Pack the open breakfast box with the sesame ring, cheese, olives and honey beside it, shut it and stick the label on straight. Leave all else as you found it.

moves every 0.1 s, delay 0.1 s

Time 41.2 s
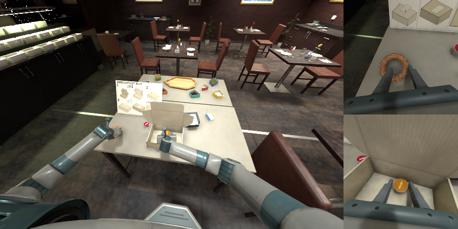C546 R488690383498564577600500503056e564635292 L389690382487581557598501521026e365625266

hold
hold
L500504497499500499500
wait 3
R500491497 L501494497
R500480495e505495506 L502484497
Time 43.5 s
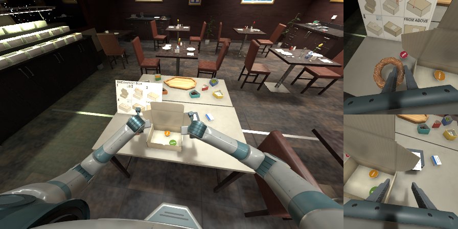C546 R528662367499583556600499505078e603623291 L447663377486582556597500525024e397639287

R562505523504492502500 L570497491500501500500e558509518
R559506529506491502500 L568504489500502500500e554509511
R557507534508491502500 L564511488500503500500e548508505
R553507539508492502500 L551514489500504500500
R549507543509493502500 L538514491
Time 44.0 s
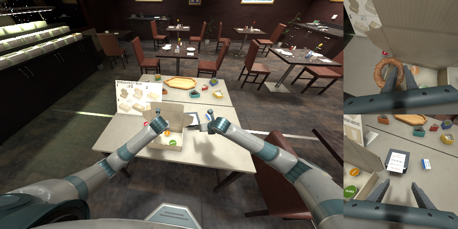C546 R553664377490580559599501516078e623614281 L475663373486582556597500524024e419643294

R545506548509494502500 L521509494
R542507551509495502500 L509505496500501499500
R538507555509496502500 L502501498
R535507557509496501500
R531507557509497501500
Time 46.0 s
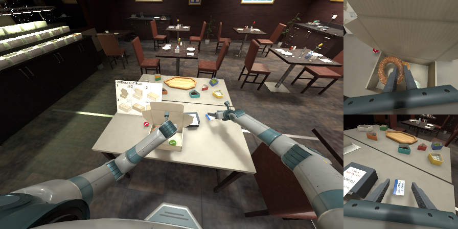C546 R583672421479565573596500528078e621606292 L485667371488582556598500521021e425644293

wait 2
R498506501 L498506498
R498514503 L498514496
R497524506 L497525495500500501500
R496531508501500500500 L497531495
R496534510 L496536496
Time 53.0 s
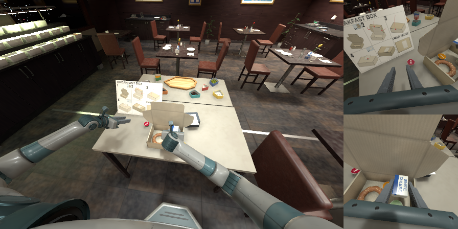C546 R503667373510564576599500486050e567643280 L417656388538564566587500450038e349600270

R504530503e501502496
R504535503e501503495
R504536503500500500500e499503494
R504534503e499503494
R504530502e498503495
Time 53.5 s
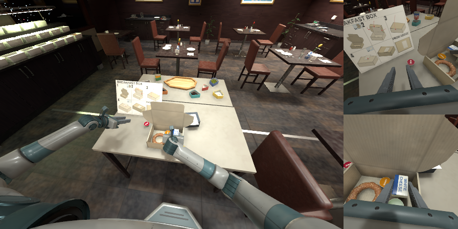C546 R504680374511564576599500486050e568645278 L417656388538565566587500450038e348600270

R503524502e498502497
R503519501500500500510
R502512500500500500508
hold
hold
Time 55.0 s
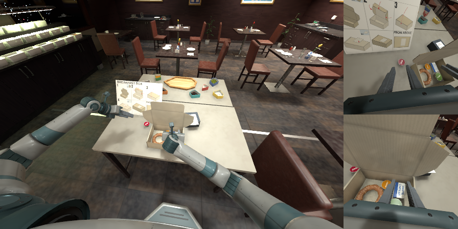C546 R504667370511564576599500486035e569643279 L425647388543580542590462479038e354600284

R533492458493501501500e528505481 L523478498467485485500
R532501462493501501500e527505481 L523479498467485485500
R526504470495501501500 L524480499467485485500
R516504481497500500500 L523482500468485484500
L523482500468485484500
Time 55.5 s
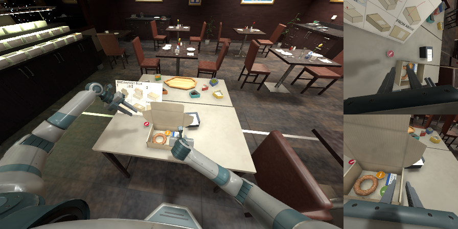C546 R515664356510570571599500486035e578645272 L433639388556582514579443522038e364600300

L523483500468485485500
R501500498 L524483501468485485500
L525483501468485485500
L525483502468485485500
L524482502467484484500
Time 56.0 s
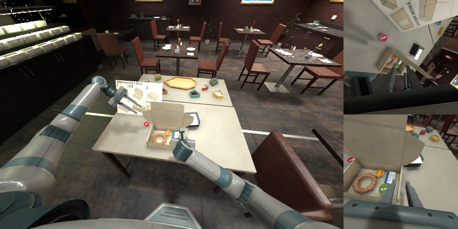C546 R516665355510570570599500486035e580646271 L443632389572569493557447563038e375601311

L524482503468484484500
L523482503468484484500
L524482504468485484500
L522482504469485485500
L521483504471486486500
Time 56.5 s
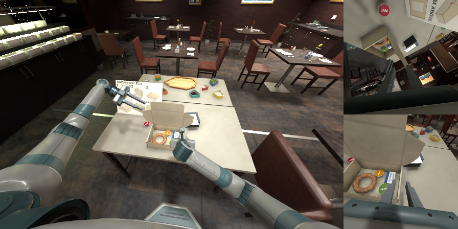C546 R516665355510570570599500486035e580646271 L452626391588544484530474592038e384603316

L517486503476488488500
L514489502482491490500
L508492502489495494500
hold
hold
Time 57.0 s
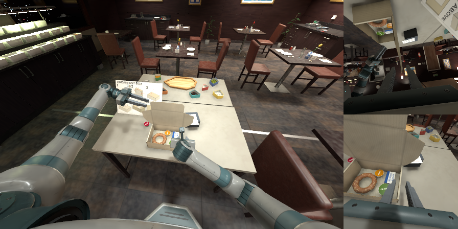C546 R516665355510570570599500486035e580646271 L458621392595526486514499599038e388608316

hold
L501499498
hold
L501499498
R501500499 L502499498
R501508499 L508501497
R501517499 L514503496500499500500
R501526499 L522505495
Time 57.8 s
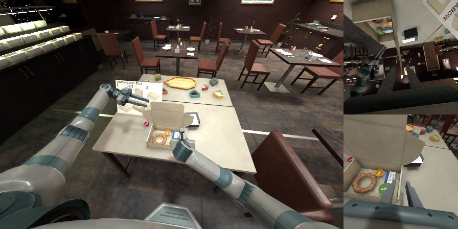C546 R516667355510571570599500486035e580646270 L460621392596526486514499599038e389608316

R501531499 L527506494
R501532499e503503491 L527506494
R501529498 L524505495
R501519499 L516503496
R501509499500500501465 L509501498499499500462
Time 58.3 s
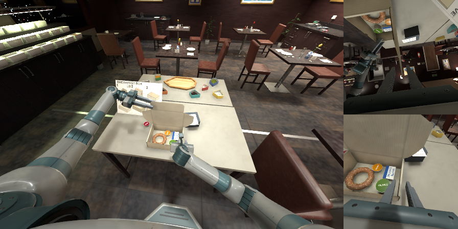C546 R516679355510570570599500486035e581648266 L468624391596526487513500599038e391612315

hold
L501499498500500500500
hold
L501499499501500500500
L500499497506500499500
L500499495512499499500
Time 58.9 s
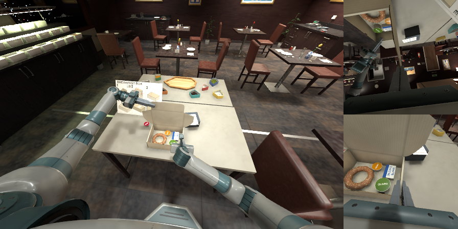C546 R516680355509570570599500486006e581648265 L470624390596526487513500599001e392613315

L500500492521499497500
L499501490529499496500e488516478
L499502488535500495500
L499504487539500495500
L499505487541500495500
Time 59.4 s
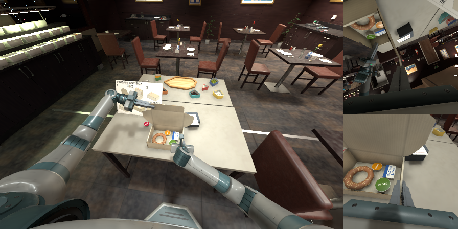C546 R516680355509570570599500486006e581648265 L469625388597525495513471595001e388617308

L499507488541500495500
L500508489541499494500
L500509491541499494500
L500510492541500494500
L500511493541500495500
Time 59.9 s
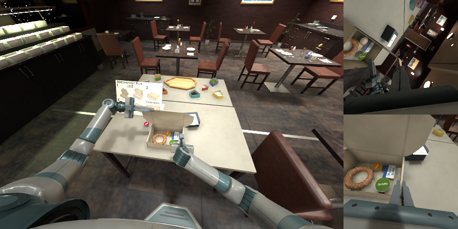C546 R516680355509570570599500486006e582648265 L469628383598516507508423563001e388628295

L501512494541500495500
L501512495541500494500
L501512497540500495500
L501511498538500495500
L501509499531500496500
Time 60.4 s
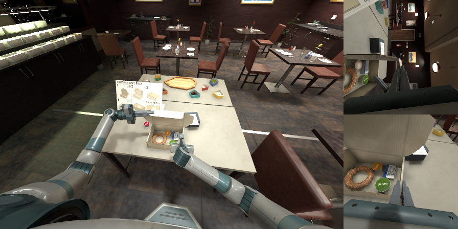C546 R516680355509571570599501486006e581648266 L468633381599502513501401510001e396637288

R501499499500500499529 L501506499523499497518
L501502499509499499500
L501498499496499501540
L501494499484500502536
R501498499 L500491498476500503524
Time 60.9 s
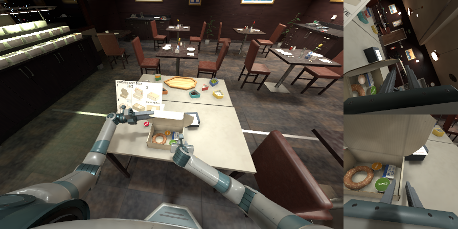C546 R516680355510570570599500486035e581648266 L468635381599495513498402483046e401640287

R501490499 L494490498476500503500
R501480499 L486491496479500503500
R501467500500499501500 L471492495485500503500
R501458502499497500500e504490519 L460492494491502503489
R504451508498489499500e518482527 L458489496501506505500
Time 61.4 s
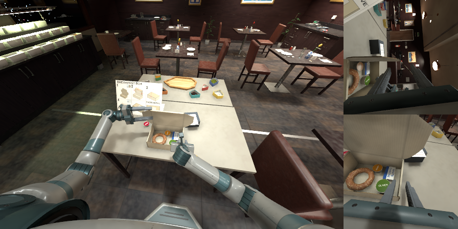C546 R516675355510571570599500487035e581647267 L464632381599503513502401513070e393637287

R508449514497480498500e533473533 L465486498511511508481
R512449520496471497500e548463536 L478485502520516512500
R514450523496466497500e557455537 L489485504526519514493
R516450523495463497500e559447536 L495487505529521514500
R516450521494462497500e558441535 L497489505530521514497
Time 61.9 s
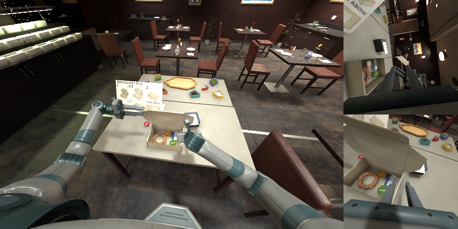C546 R519655361492573568599497515035e595636279 L451628381599515500515401497040e386626296

R517450520494461496500 L497491505531521514500
R517451519494461496500 L496494506531521514500
R518457518493461496500 L496496507531522514500e502463535
R519464519493461497500 L496498508530522514500e499461531
R518475519494462498500 L496501508530522515500e499463527
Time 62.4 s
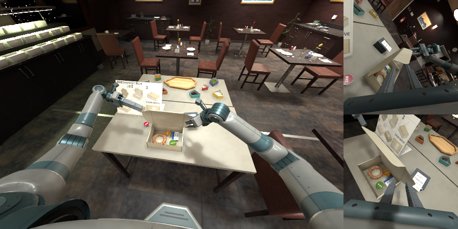C546 R525637370465580549576494564035e615612292 L449625384591538482524417450037e387613311

R518486520495462498500 L496503509530522514500e497465522
R517496519495464498500 L495506509531522514500e498471518
R515503518496466497500 L494507510531522514500e499477514
R512506515497471498500 L494510510531522514500e501483511
R509507511498478499500 L494511511530521514500
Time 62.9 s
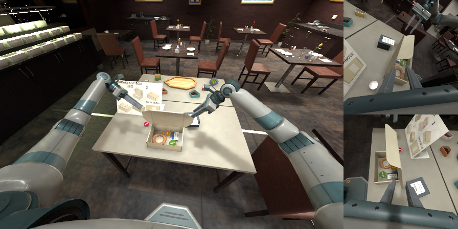C546 R532631378450585519533499594035e617596301 L447627387574564477515452414037e385600319

R506505506499487499500 L495512510529521513500
L495512510528519512500
L496510508524516510500
L497508506518512508500
L499505503511507505500
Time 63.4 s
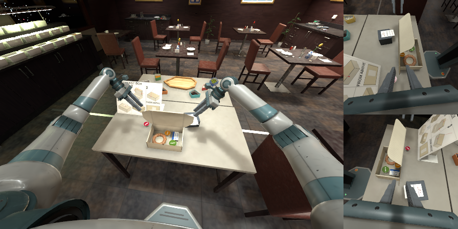C546 R534634381449586507514501599035e614593306 L445632392555583489493491401037e383597320

L500502501
hold
hold
hold
R500500496501502500500 L501502497501499500500
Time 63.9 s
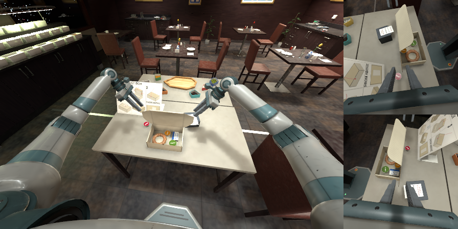C546 R534634381449586507514500599035e614593306 L445634393551586494487500401037e383597319

R499502495502504500497 L503506496502499500495
R495509495502505500500 L508513496502498500500
R490517496502504501497 L512519496502499500491
R485524499502503501500 L516524497501499500500
R483528501501502500497 L516526497
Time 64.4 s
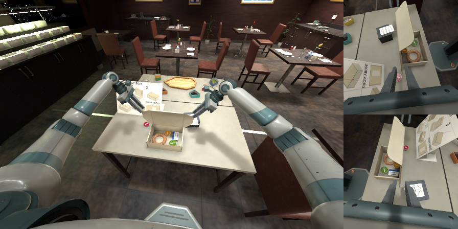C546 R532637380450586511519498598029e614596304 L447638393551586496489502401028e382600318

R484526503 L515523498
R487520502500500500492 L512518498500500500492
R493512501
R496506499500500500492 L504504498500500500492
hold
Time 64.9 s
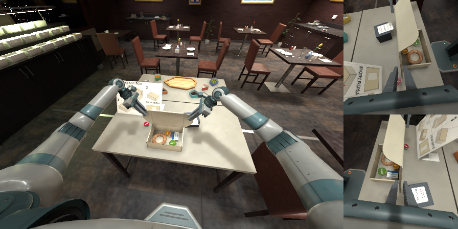C546 R527646381450586512520498598009e610601304 L452647392551586496489502401011e386604317

R501500499501500500496 L501499499500500500495
R501499499
R501499499500501500497 L501498499500499500497
R500499498500505500500 L501499497500495500500
R500499496500511500500 L501498495500489500500
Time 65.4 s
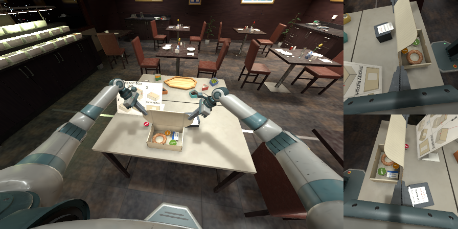C546 R527647381450586512520498598001e610601304 L452647392551586496490502401001e386604317

R498499493501518501500 L501499492500482499500
R497499491501524501500 L502499490500475499500
R496499490500528501500 L502499489500471499500
R495499491500530501500 L503499489500469499500
R494499492500531501500 L504499490500469499500
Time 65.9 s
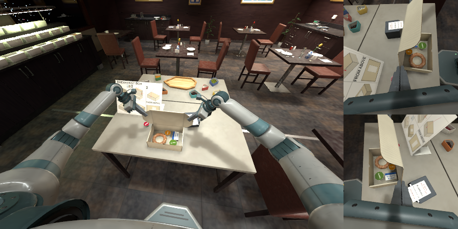C546 R526647379455585527548498588001e613605299 L452647389551585512520502402001e380609309

R494499492500532501500 L505499490500469499500
R493500492501531501500 L505499490500469499500
R492500491502531501500 L506499489501469499500
R492500491503531501500 L506500489502469498500
R491501491504531502500 L507500489503469498500
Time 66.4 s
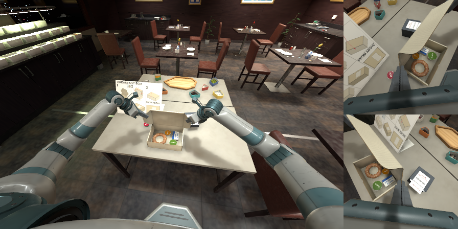C546 R523647376470584545581497558001e610612296 L454647386541584534561503420001e376615300

R491501490505530502500 L507501488504469497500
R491502490506530502500 L507502488505470497500
R490503489508529502500 L508503487507470496500
R490505488510529503500 L508504486508471495500
R490507486514527503500 L508506484511473493500
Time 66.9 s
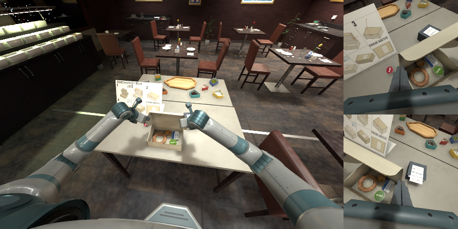C546 R519648372492579561598496518001e597623294 L457648381525579556589504455001e381625292

R489509484517524503500 L508508482515475492500
R489513482521520503500 L507512479519479491500
R490517479524516503500 L506515477522483491500
R491523477527510501500e492530458 L504521475525489492500
R493528474528505499500e500527455 L502526473527494493500
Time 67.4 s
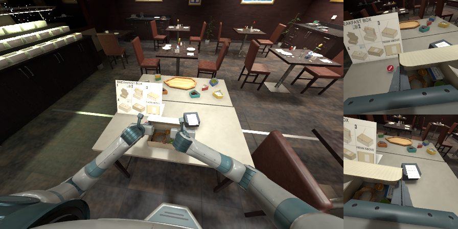C546 R515652366512558580599501485001e583637284 L459652374510559580599500488001e391642273

R495535475528500497500e507522456 L499533474528499495500
R497540477526497495500e508518460 L499537476528503498500
R498539481521496495500e506513470 L499537481524504500500
R499535486516497495500e502509479 L500533485518504501500
R499526490509498497500 L501524490510502501500
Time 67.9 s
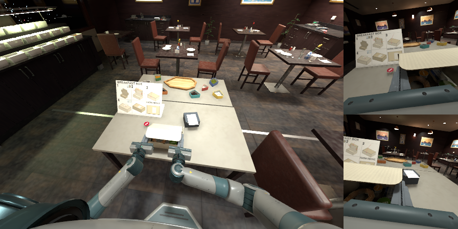C546 R514664359515521597599503485001e584646268 L458665367512521597599497488001e398650236

hold
R500506497497499499500 L502504497498501502500
R500499499492498499500 L502497499493501503500
R501494500489498499500 L502492501491502503500
R501492501489498499523 L502491502491502504523
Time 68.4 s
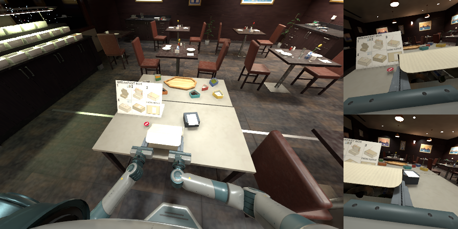C546 R514667358514516598599501486001e584648265 L457668365512517598599499488001e405652227

R500494500 L502493501493502503500
R500496500495499499500 L501495500497502502500
hold
R501498498 L500498498
R500498491 L500496491
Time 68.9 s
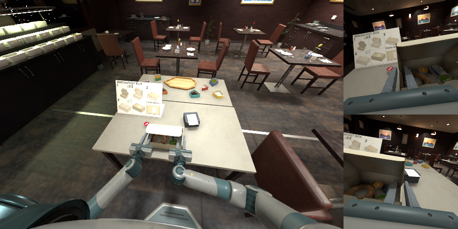C546 R514666358512524596599499487024e586646267 L458666365514525596599501485024e395649234

R498496482 L498494482
R496492470e501505488 L496491469
R495489460500500500503e500506484 L494489460500500500497
R491490459500499499500e498507485 L491488461498500499500
R485492465500498498506e493507487 L487487469496501498492
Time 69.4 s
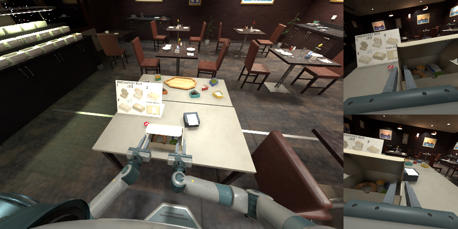C546 R513663348512525596599499488027e587648263 L456663356514525596599501485021e393648227

R471498477499494494500e484506497 L477487486490503495500
R455503488498490491508e475504507 L468486502484505492495
R442508496498487488500e468502515 L464486517478507490500
R434510501498485486509e463500520 L468487526475508489497
R432510501497484486500e462498522 L479491534475509490500
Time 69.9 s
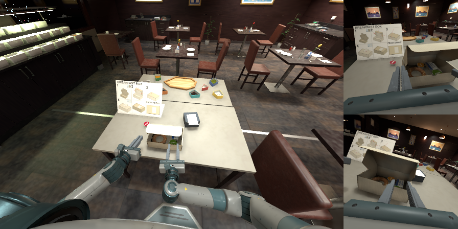C546 R497664341504526597599488499051e580650263 L446658354523541588597488480000e373635233

R433509501497484486508e462496522 L491494540476509491500
R434503500497484485500e461494523 L502498547477509493500e480458580
R434497498496484484505e458492524 L510500554477509494500e503479575
R436485495496485483500e456489526 L519502557478510494500e520493574
R440473492496486483500e455487526 L526503558478511494500e530496576
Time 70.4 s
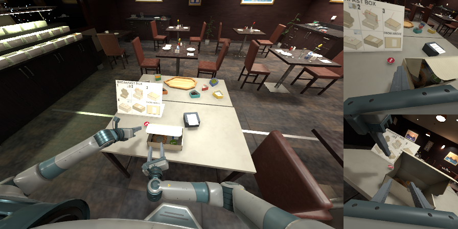C546 R470666341489530595592467521063e564648271 L444657372538563567592470476000e357615265

R450459490497489484500e457485525 L532506556477511493500
R461449487498491485500e459484523 L536509553476512492500
R474443487499494486500e464483522 L540511545474512490500
R484442488499495487500e469482522 L541512535473512488500
R495444491499495487500e478481524 L541513524472512487500
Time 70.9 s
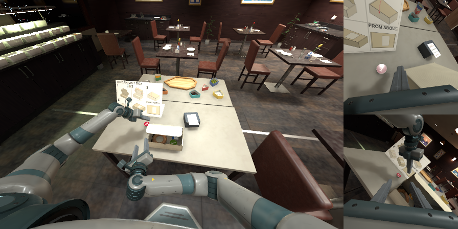C546 R452648337484537592579449535063e547643280 L456662395554576536584452475000e372614296

R507448497497492486500e494479530 L539515513473512486500
R519453504495488484500 L538515505474511486500
R533463513493483481500 L532513499478509488500
R545474520492479479500 L525509496483506491500
R553486525491477479500e571466540 L516505496489504495500
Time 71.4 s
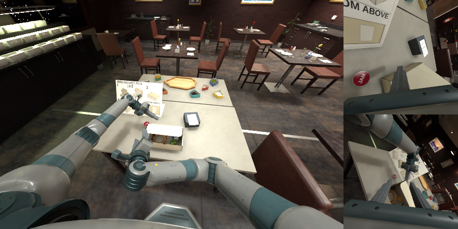C546 R457629338478547586559436550063e545634292 L471668400572570498569429485000e398613318

R556494527490476481500e580463535 L508502497
R555500527490477483500e581461527
R553504525490479485500e577463519
R544505521492483488500e563468512
R534504515494488491500e547475507
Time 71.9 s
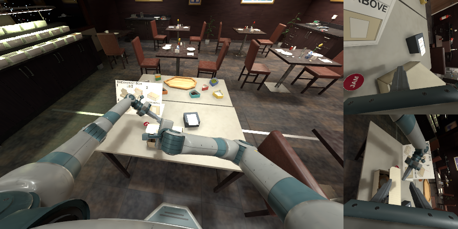C546 R478628349468564569521433572063e575619306 L473670399574567491566426488000e404611322

R520502509496493495500
R510501504
hold
hold
hold
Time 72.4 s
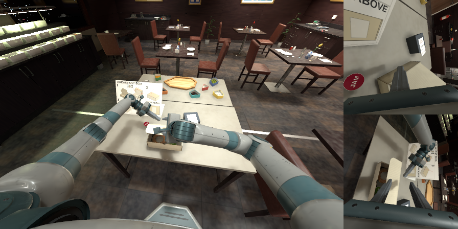C546 R485630353466569563510436576063e587613307 L473670399574567491566426488000e404612322

L507503497
R501500499501500500497 L513508495500499500500
R501506499 L521516493
R501514499501499500490 L527520492
R501519498 L530523491501499499500
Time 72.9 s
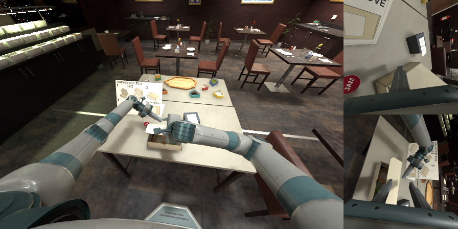C546 R485631353466569564510435576050e587613307 L478673398574567492566426489000e406613322

R501521497 L530523490
R501520497500500500500 L524519488
R501520498500500500507 L516513486
R501519501 L509507488
R501519503500500500508
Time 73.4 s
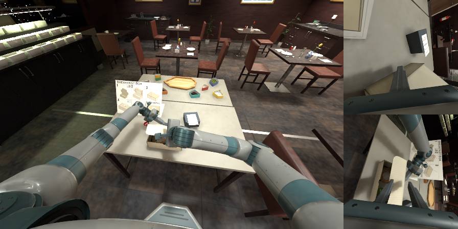C546 R485639352466569564510435576057e589617303 L487682394574566493566425489000e411619319

R501518505
R502519505
R502519505
R502519504
R502519504
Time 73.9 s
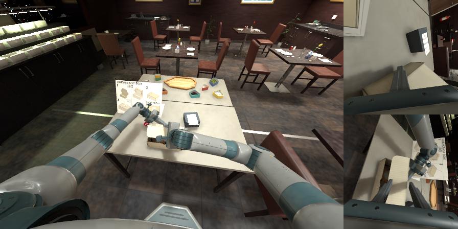C546 R485647355465569563510435576059e590620300 L488682393574566493566425489000e411620318

R501519504500500500496
R502519505
R502519505
R501519503500500500497
R501519500500500500493
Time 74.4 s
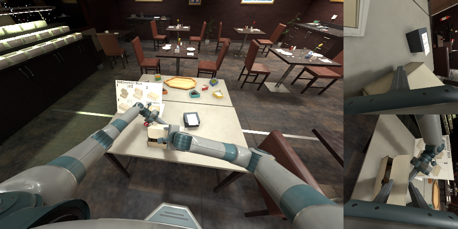C546 R485655357465569563510436576053e591623297 L488682393574566493566425489000e411620318

R500519497
R500519494e500506493
R500518491e500507493
R500517489501500500510e500507492
R499516487
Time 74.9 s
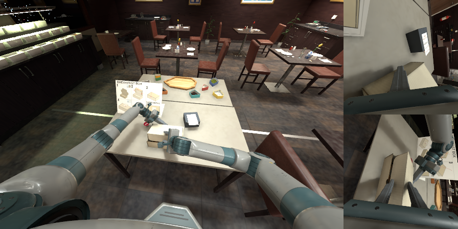C546 R485663355465569563510436576051e591626294 L488682393574566493566425489000e411620318

R499515486500500500509 L499498499
R499516487 L494492501
R499518491 L488485504
R499521494 L479476508
R499522495 L472470509
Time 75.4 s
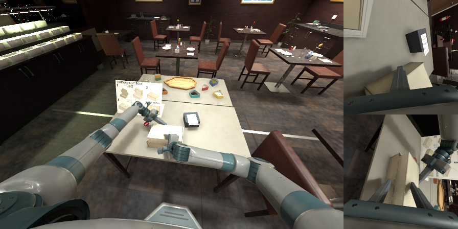C546 R485670351465569563510435576069e591630290 L486679394574566493566425489000e410619318

R500521496 L469466509503503500500
R500520497 L471466506508507499509
R501513498 L478472499515513499500
R501505498 L487480492521518498510
R500493495 L494486486526522498500
